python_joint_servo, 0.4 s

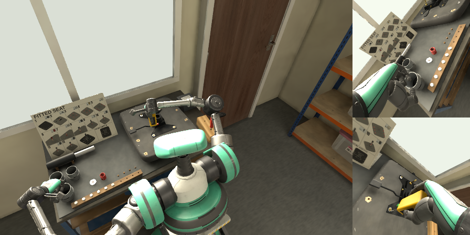R joints 137 26 -90 100 -102 100 -99, 548 -46 1004, 0 -12 -99, 97 -23 2, 36, tips 15 21 124, 20 71 126, 4 71 125, -13 70 122, -28 86 110. L joints 85 120 -62 104 128 -67 -46, 390 521 907, 0 1 -100, -87 49 0, 10, tips 17 -29 106, 18 -65 107, 6 -43 74, -10 -40 66, -21 -39 59. Torso joints 113. Base. Camera -294 310 1914, 60 -38 -71, -52 -86 2
right.servo_j([2.385, 0.451, -1.576, 1.749, -1.774, 1.752, -1.728])
right.gripper.move(0.036)
right.move_thumb(0.015, 0.021, 0.124)
right.move_index(0.020, 0.071, 0.126)
right.move_middle(0.004, 0.071, 0.125)
right.move_ring(-0.013, 0.070, 0.122)
right.move_little(-0.028, 0.086, 0.110)
left.servo_j([1.475, 2.089, -1.082, 1.822, 2.242, -1.163, -0.808])
left.gripper.move(0.010)
left.move_thumb(0.017, -0.029, 0.106)
left.move_index(0.018, -0.065, 0.107)
left.move_middle(0.006, -0.043, 0.074)
left.move_ring(-0.010, -0.040, 0.066)
left.move_little(-0.021, -0.039, 0.059)
torso.move(0.113)
base.move(0.000, 0.000, 0.000)

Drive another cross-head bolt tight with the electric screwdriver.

right.servo_j([2.389, 0.452, -1.576, 1.753, -1.780, 1.753, -1.727])
right.gripper.move(0.020)
right.move_thumb(0.019, 0.061, 0.109)
right.move_index(0.021, 0.047, 0.118)
right.move_middle(0.004, 0.058, 0.120)
right.move_ring(-0.013, 0.064, 0.120)
left.servo_j([1.476, 2.089, -1.083, 1.822, 2.242, -1.163, -0.809])
left.move_index(0.017, -0.065, 0.107)
left.move_middle(0.006, -0.043, 0.073)
left.move_ring(-0.010, -0.040, 0.065)
left.move_little(-0.022, -0.039, 0.060)
